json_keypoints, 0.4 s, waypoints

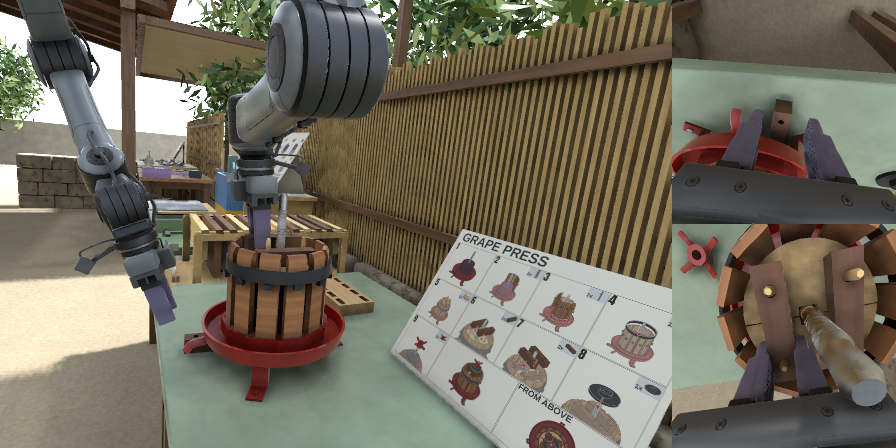R 283 -95 226, 8 -6 -99, -65 -76 0, 25. L 185 36 85, 23 -26 -94, 75 66 0, 46. Base. Camera -334 -479 396, 92 35 -18, 37 -93 9
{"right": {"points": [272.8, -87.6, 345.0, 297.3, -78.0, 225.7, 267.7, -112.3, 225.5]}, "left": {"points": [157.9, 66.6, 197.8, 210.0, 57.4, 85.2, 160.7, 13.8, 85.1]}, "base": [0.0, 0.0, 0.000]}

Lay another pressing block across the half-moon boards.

{"right": {"points": [273.7, -86.8, 334.3, 294.6, -82.6, 215.0, 271.9, -108.5, 215.1]}, "left": {"points": [157.9, 66.8, 197.7, 210.1, 57.3, 85.2, 160.7, 13.8, 85.2]}}
